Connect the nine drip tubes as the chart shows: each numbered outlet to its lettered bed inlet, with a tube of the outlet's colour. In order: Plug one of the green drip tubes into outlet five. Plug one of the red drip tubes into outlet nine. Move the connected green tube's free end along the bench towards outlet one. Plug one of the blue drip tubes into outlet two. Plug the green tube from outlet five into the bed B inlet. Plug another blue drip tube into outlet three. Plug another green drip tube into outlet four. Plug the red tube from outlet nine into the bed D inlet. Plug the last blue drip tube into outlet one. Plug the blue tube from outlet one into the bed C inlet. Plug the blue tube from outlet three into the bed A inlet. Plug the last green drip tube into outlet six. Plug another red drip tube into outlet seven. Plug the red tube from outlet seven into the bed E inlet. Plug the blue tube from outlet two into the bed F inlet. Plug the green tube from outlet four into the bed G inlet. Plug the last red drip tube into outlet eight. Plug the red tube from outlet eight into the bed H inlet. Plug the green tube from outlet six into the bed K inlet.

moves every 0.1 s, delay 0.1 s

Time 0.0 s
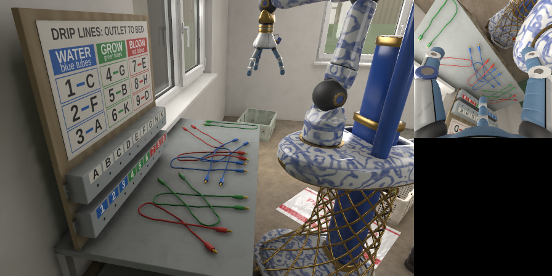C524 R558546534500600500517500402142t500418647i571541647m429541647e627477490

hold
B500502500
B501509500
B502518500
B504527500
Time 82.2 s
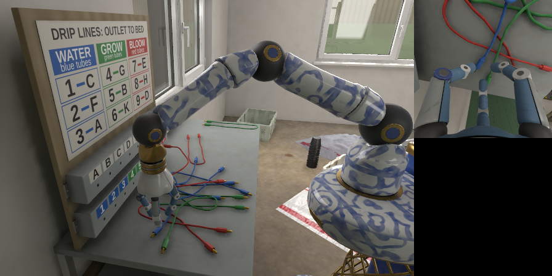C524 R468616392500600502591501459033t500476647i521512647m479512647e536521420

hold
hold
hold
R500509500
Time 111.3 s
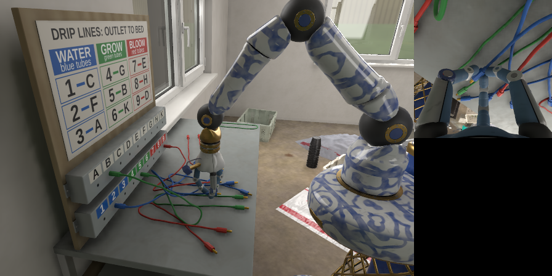C524 R502622426500600500477500597009t500483645i509507644m493506643e553497412

Rt500513494i488491492m509492494
Rt500514493i487490491m510492493
R500498500t500515493i486490490m511491492
R500494500i485489490m512491492
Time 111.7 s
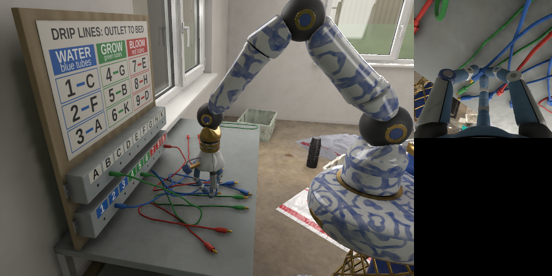C524 R502622426500600500477500597008t500483646i508507644m494506643e553497411

R500489500t500516492i484489489m512490491
R499487500500499500500t500517491i483488488m513490490
R499486499500496500500t500515493i486490491m510491493
R498486499500493500500t500514493i487490491m509492493
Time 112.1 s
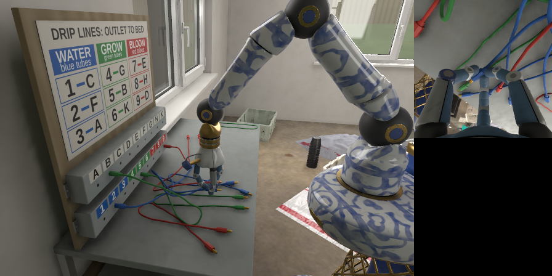C524 R501617426500600500476500597007t500483646i508507644m495506642e555495411

R499486499500491501500
R499486500500490501500
R499486499500488501500
R497486499500487500500
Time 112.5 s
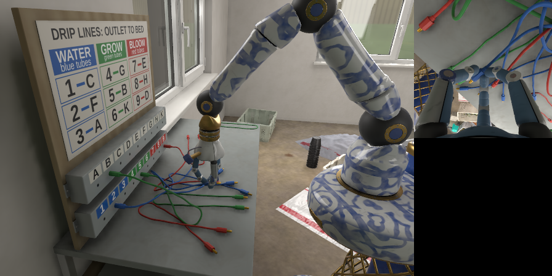C524 R501611425499600500463500593008t500483646i508507644m495506642e559492411

R496485498501486500500
R495486498501484501500
R494486497500483501500
R492487496500482501500
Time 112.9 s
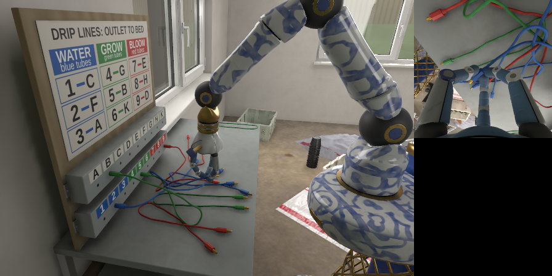C524 R499605424498600501443498582008t500483646i508507644m495506642e561490412

R491488495501481501500
R489489494501480502500t500516492i486489490m511491492
R489489494501479502500t500518491i484488488m513490490
R488489494501477501500t500519490i481486486m515488488
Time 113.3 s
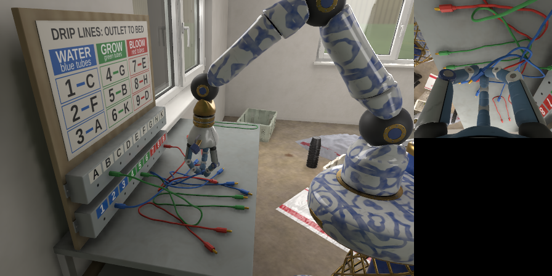C524 R495600422496600501422496562008t500483646i508507644m495506642e562489413

R487490493501476501500t500520489i480486485m516488487
R486491493501476502500
R487491493502475502500
R486491492502473502500
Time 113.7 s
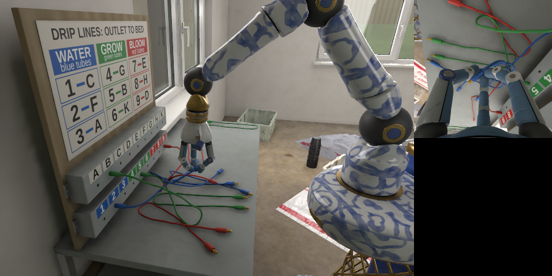C524 R489596420493600501405493531007t500484646i507507644m495506642e562490413

R485491492502472502500
R484492492502472502500
R483492492503470502500
R483492491504469501500
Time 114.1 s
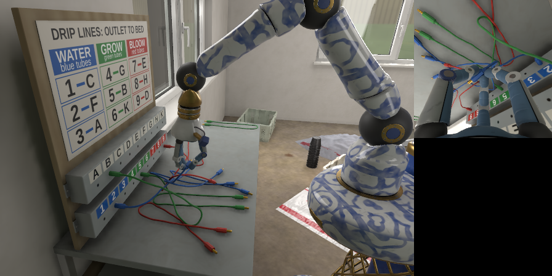C524 R482592416490600502401491489007t500484646i507507644m495506642e559492415

R482493490504469501500e492507506
R480494490504468502500
R479495491504467502500
R478498490504466502500
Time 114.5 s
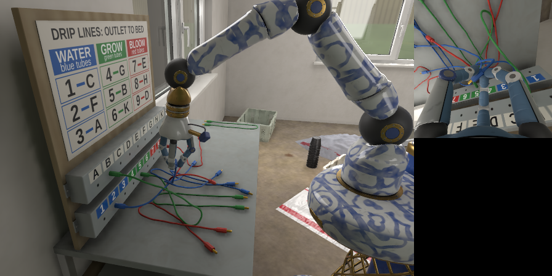C524 R474589412488599503418492444007t500484646i507507644m495506642e555496417

R477503491504466502500
R476510494505466502500
R477516495506465502500
R481522498506467502500
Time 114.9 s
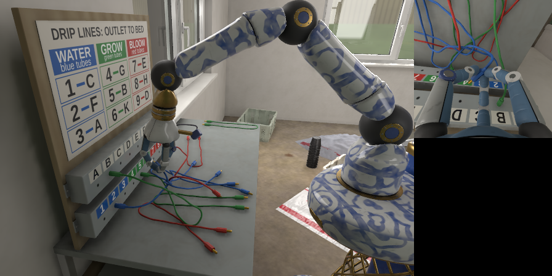C524 R464592409484599503456496410007t500484646i507507644m495506642e548503418

R484526501505470502500
R487526502504477501500
R489525502503484501500
R488527502502492501500
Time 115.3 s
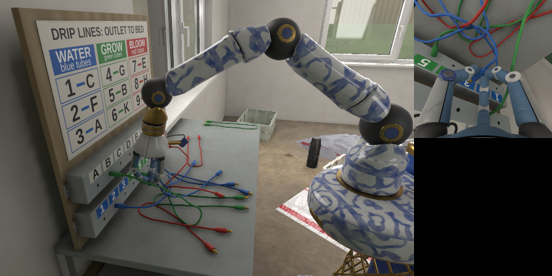C524 R457603409482598504495503400007t500484646i507507644m495506642e542512420

R486529503t500518491i484487488m514489490
R487526503t500514493i488490491m510492493
R490520502
R495510501t500516492i487489490m511491492
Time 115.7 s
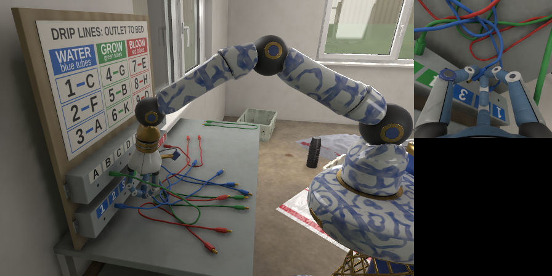C524 R452614410482598504499504400007t500483646i507507644m494506643e536521420

hold
hold
hold
R498497500500495499500i486488490m512490491
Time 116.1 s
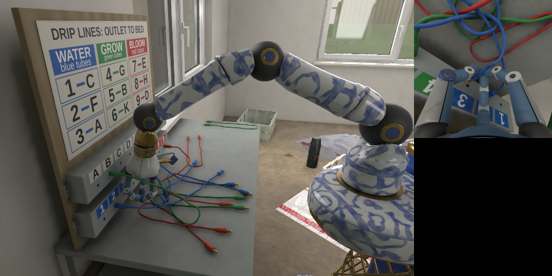C524 R451616411481598504499504400007t500483646i507507644m494506643e536522420

R496495500501492497500t500517492i485488489m513490491
R495496500501494498500
R495499500
R495501501500500500500
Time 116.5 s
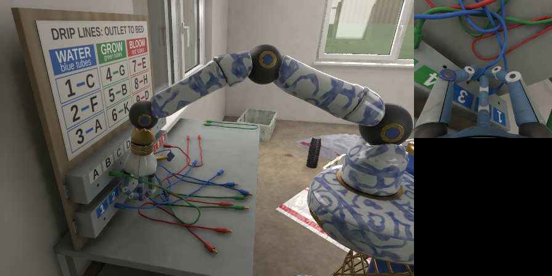C524 R449614411484599504507505400007t500483646i507507644m494506643e535525420

R494502501
R495500501
R495497501
R495496501500500502500t500516492i486489490m512490491
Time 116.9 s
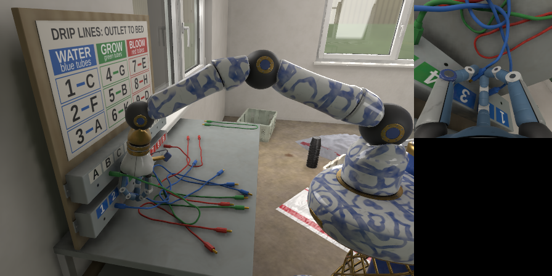C524 R447615411484599504507505400007t500484646i507507644m495506643e533527419

R494497500501500505500t500518490i483487487m514489489
R494498501502500508500t500521489i480486485m516487487
R494498500502500510500t500523487i478484482m518486485
R494498500502500510500m517486485
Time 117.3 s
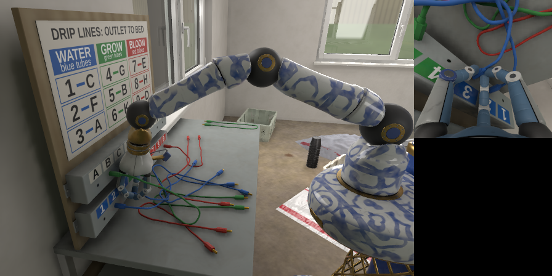C524 R446614411477597505506507400007t500484646i508507644m496506642e535523419

R494499500502500510500
R492499501502500510500
R491498500502499510500
R491499500501499509500
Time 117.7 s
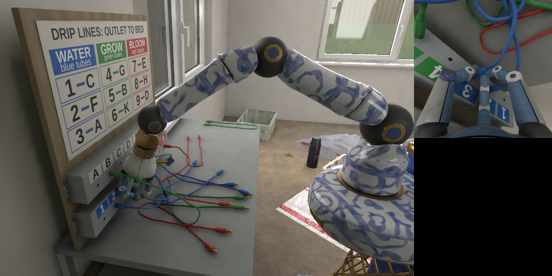C524 R444613412464593508505511401007t500484646i507509644m497506642e538518418

R493500499501499507500t500521488
Rt500521488
hold
hold
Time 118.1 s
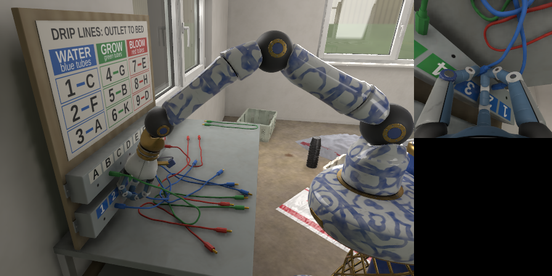C524 R444614412459590510504512401006t500485645i507509644m497507642e539516416

R497500499
R500500498t500516491i483486487m512489489
R500500498t500506498i494495497m505496497
R501500498500499501500t500499500i501500500m500501500
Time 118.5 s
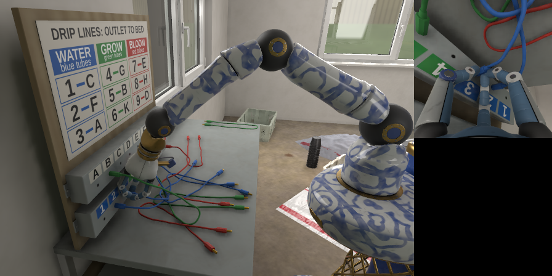C524 R444614411458590509504512401007t500485645i507509645m496506643e539515416

R506500498502496502500t500499500i502500500m500501500
R513501499504493503500
R518500500505492504500
R518499501505493504500
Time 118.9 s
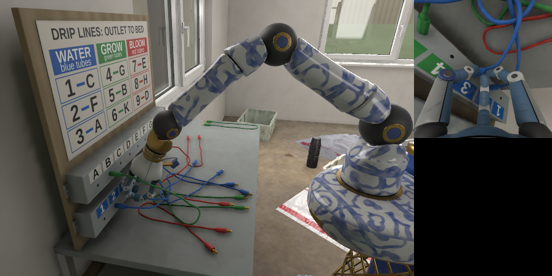C524 R449614411453588510512518402010t500483646i509510645m495507643e542510414

R511500501503495502500
Ri503500500m495502501
Rt500500501i506499501m492502502
Rt500499501i507499502m491501503
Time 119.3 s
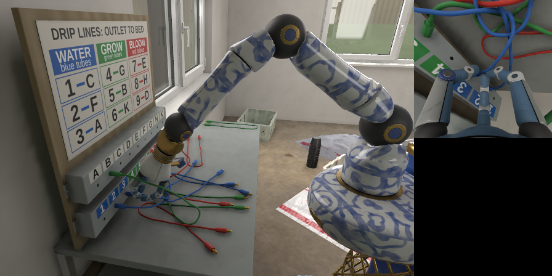C524 R451614411451587510516520403013t500483646i510511645m492508644e544507412

Ri508498502
Ri508498502m496500502
Rt500501500i505497501m499500501
R500500500t500505500i498497500m503498500
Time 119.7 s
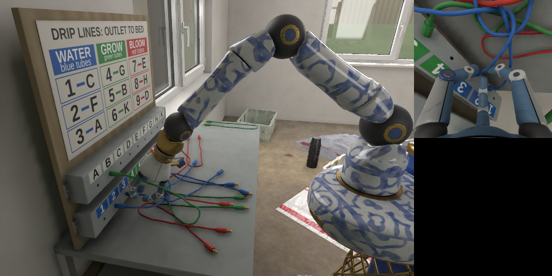C524 R451614411451587510516520403019t500483646i516509647m486509646e544507412

R498501500
R498502500t500504500i496498500m504497500
Rt500503500i495497500m503498500
R498500500t500499500
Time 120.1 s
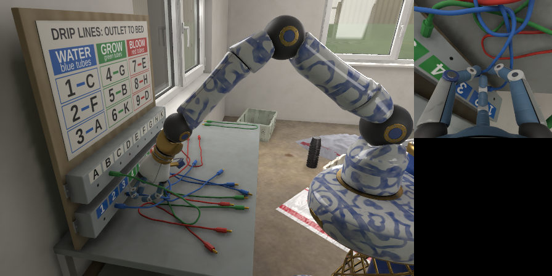C524 R451614411451587510516520403011t500488646i513509647m489506646e543508412

R495500500t500505498i492495496m507496497
R493500500t500513493i484490489m515491490
R493499500t500520489i476485482m522486483
R491499500t500523485i473483477m525483477
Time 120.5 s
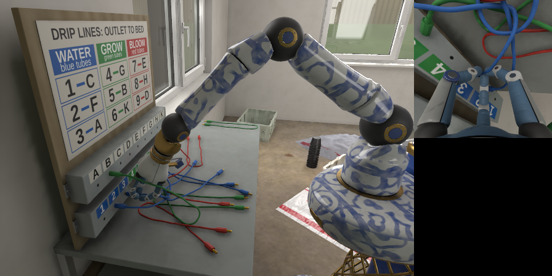C524 R450614411452587511515520403003t500490645i509507645m495506644e543509413

R490500499t500523486
R488500498500499501500m523483479
R486501498i475483479
R486501498
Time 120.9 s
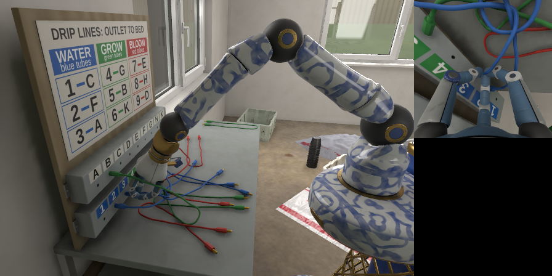C524 R448614411452587511515521403002t500491644i508507644m498507643e542510413

R488501498
hold
hold
R495499497
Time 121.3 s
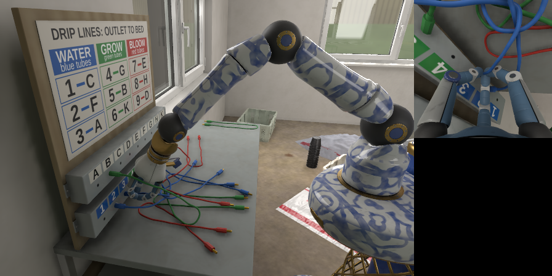C524 R448614412452587511515521403002t500492644i508507644m498507643e541511413

R500499496t500521487i475483480m521484481
R501500496t500514492i482487487m514488488
Rt500501498i496496497m499497498
R499500497t500491501i507502501m488503503
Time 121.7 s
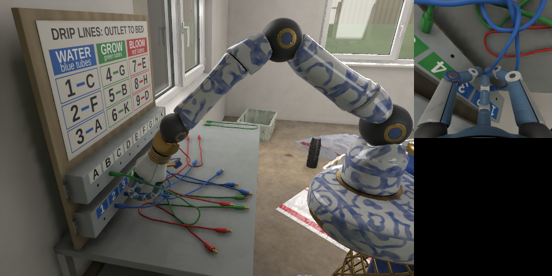C524 R449614411451586511515521403002t500490645i508507645m497507643e542509412

Rt500490502i509503502m486504504
Rt500491502i510503502m487504504
Rt500492502i508503502m494502502
Ri503501500
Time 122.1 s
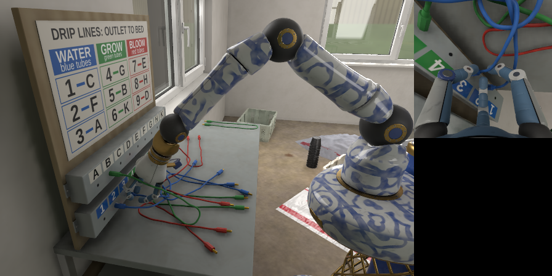C524 R448614410451586510516521403024t500479647i517510647m483510647e542509412

Rt500499500i499500500
Rt500502500
Rt500503500
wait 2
R505492499t500498500i502501500m498501500
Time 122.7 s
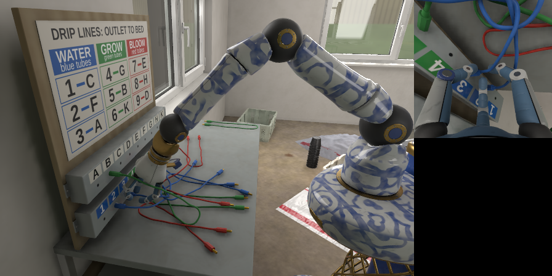C524 R448614410451587510516521403023t500480647i517510647m483510647e542509412

R510484498499501500500t500495500i504502500m496502500
R513477497496507499500i504502500
R514474497491515499500i504502500
R515471497487523498500i502501500
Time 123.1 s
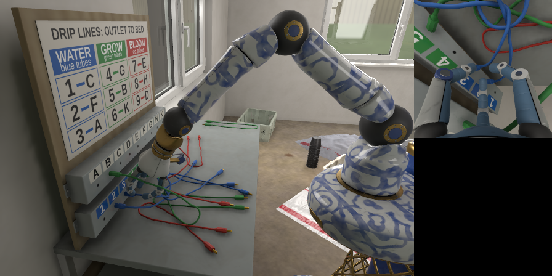C524 R453607409452587510509516402031t500476647i520512647m480512647e548502412

R516469498484529497500
R517470498483533497500
R518473498483535497500
R520479500483536496500
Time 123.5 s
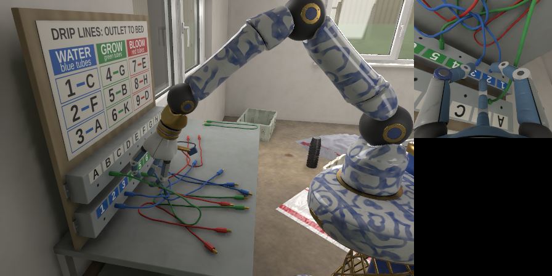C524 R460594408458591509466494406033t500475647i521512647m479512647e556494412

R523485502484536496500e515488500
R525493505485536496500
R525498507486537496500
R524503508487537496500
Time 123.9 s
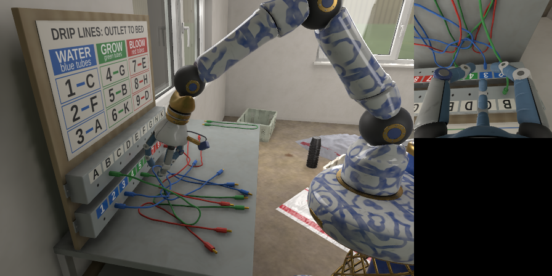C524 R470589410467594507423477441033t500475647i521512647m479512647e562490411

R524507508487537496500
R523509508488537496500
R522510508489537495500
R522510508491537495500
